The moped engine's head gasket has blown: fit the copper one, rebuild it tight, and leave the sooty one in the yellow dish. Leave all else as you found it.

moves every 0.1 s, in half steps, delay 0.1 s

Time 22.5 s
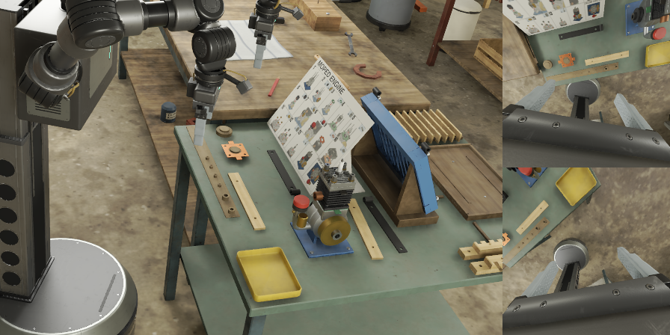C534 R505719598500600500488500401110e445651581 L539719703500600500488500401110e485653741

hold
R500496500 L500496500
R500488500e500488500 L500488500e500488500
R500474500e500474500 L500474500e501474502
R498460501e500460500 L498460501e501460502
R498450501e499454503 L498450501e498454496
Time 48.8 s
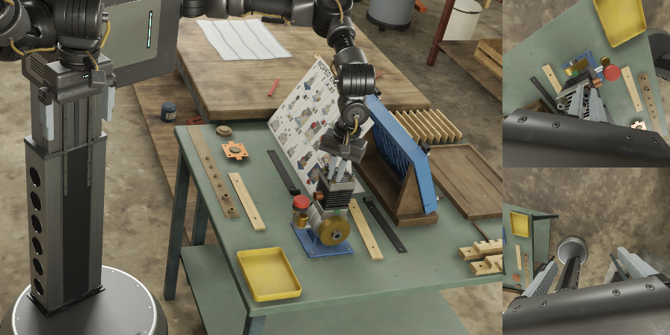C534 R449677522500600500429500430110e391610545 L596763630500600500404500529012e579671684

L501500502501374502500
L500500500501374502500e499492498
L500500500500380500510
L500500500500420500509
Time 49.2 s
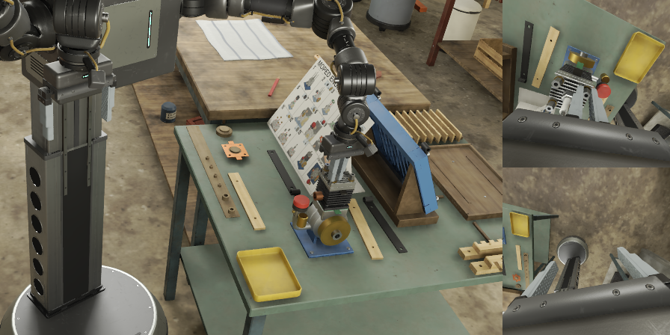C534 R448677522500600500429500430110e391610545 L596763630500600500416500446012e579672684

hold
hold
L498498501500508500500
L498498501500548500500
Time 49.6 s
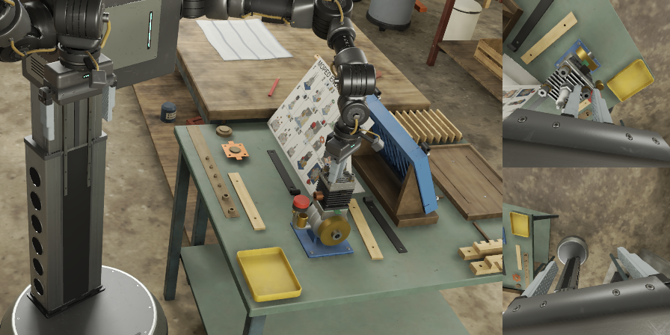C534 R449677522500600500429500430110e391610546 L596763630500600500440500420021e579673685

L500500500500594500500e498480496
L500500500500620500500
L500500500500626500500
L498500501500626500500e495476491
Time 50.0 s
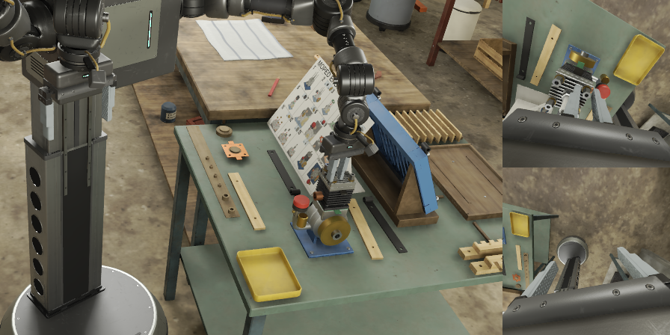C534 R449677522500600500429500430110e391609545 L596763630500600500404500471021e579669684

L498500501500628500500
L500498500500628500500e497488495
L500498500500626500500e501504502
L500500500500626500500
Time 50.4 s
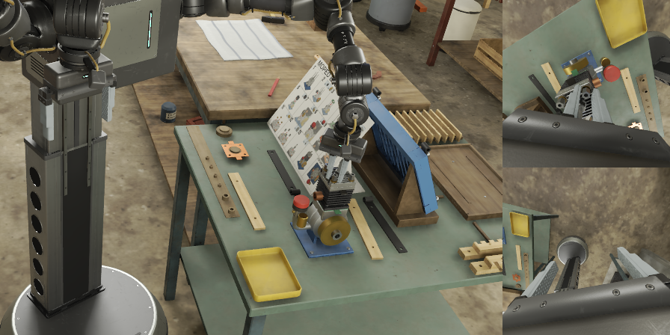C534 R449677522500600500429500430110e391610545 L596763630500600500416500555021e578666683

L500500500500626500500e500500500
L500500500500626500500
L500498500500626500500e500500500
L500498500499626498500
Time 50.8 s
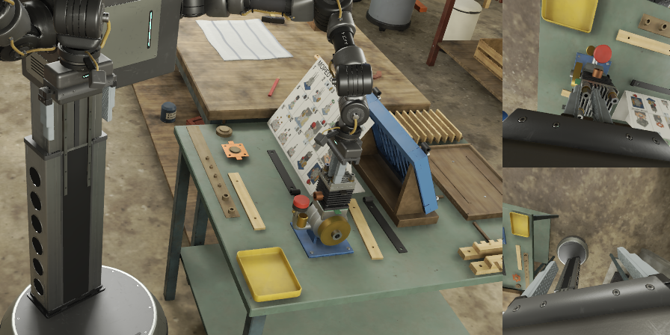C534 R449677522500600500429500430110e391610545 L596763630499600500477500597021e578666682

L500500500500624500500e502508504
L500500500500628500500
L501502502500628500500e501504502
L500500500500628500500
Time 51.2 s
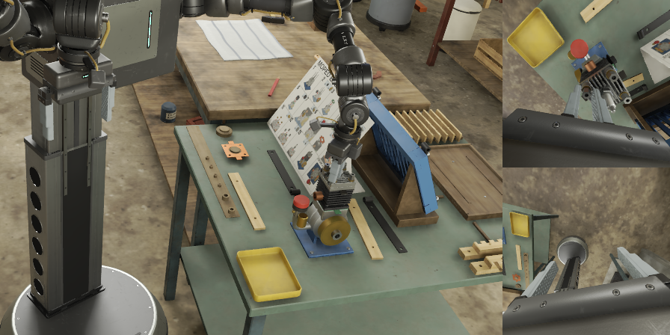C534 R449677522500600500429500430110e391610545 L596763630500600500560500580021e578667682

L500500500500626500500e501504502
L500498500500626500500
L499500503500626500500e501504502
L500498500498626501500e500500500
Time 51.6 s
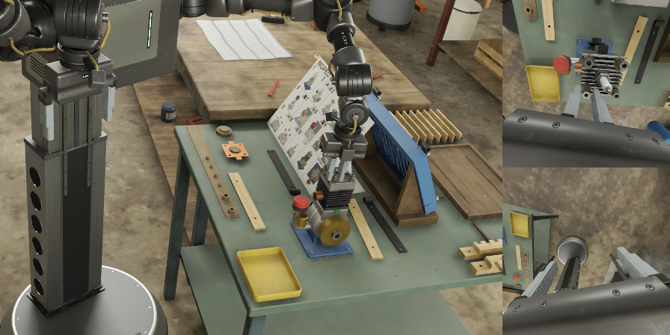C534 R449677522500600500429500430110e391610545 L596763630500600501600500505021e578666682

L500500500500626500500e501504502
L500500500500626500500
L500500500500620500479
L500498500500578500500
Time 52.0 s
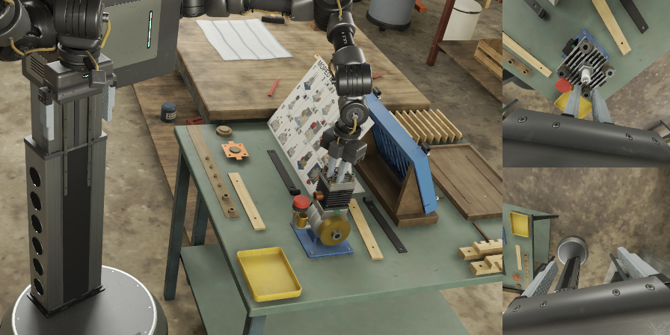C534 R449677522500600500429500430110e391610545 L596763630500600500568500427021e578666682

L498500501500532500500
hold
hold
hold
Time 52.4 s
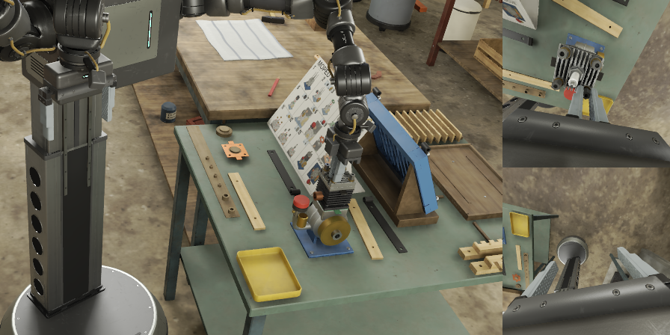C534 R449677522500600500429500430110e391610545 L596763630500600500539500408012e578664682

L498500501500452500500
L500500500500404500500
L500500500500374500500
L500500500500372500500
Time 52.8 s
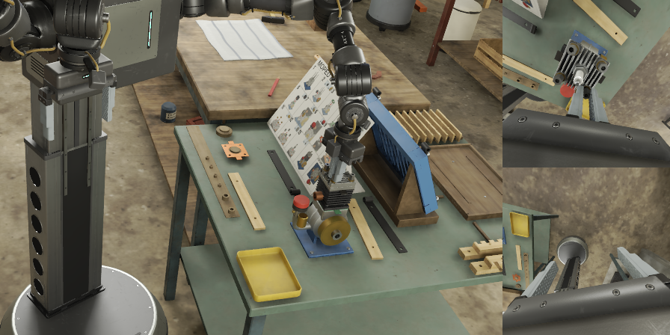C534 R449677522500600500429500430110e391610545 L596763630500600500572500431012e578667683

L500500500500372500500
L500500500500374500500
L500500500500374500500e503518505
L500500500500374500500e500502500
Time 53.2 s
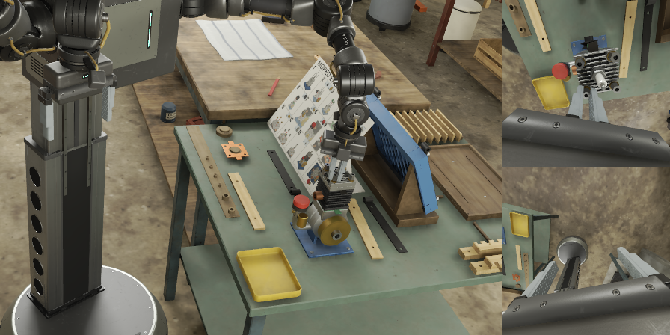C534 R449677522500600500429500430110e391610545 L596763630500600501600500501012e579671684

L500500500500374500500
L500500500500374500500e499496498
L500500500500374500500
L500500500500374500500e499496498
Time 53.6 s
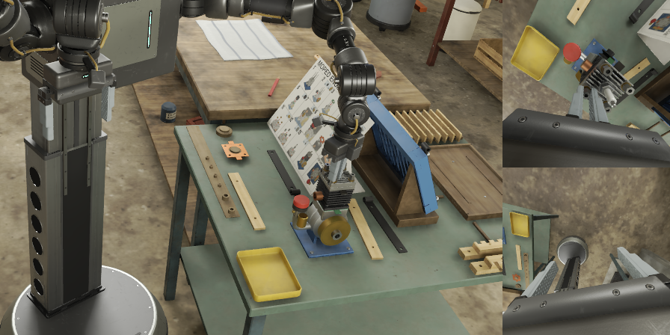C534 R448677522500600500429500430110e391610545 L596763630500600500563500577012e579672684

L500500500500374500500
L500500500500374500500e499498498
L500500500500372500500e499496498
L500500500500374500500e499494498
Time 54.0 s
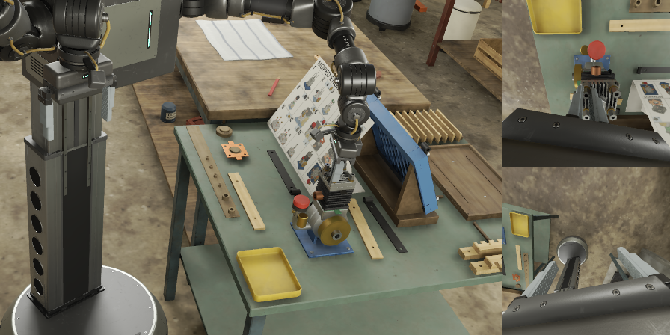C534 R449677522500600500429500430110e391610545 L595763630499600500481500598012e579672684

L501500502500374500500e499500498
L501500502500374500500e499498498
L501500502500374500500
L501500502500374500500e500504500
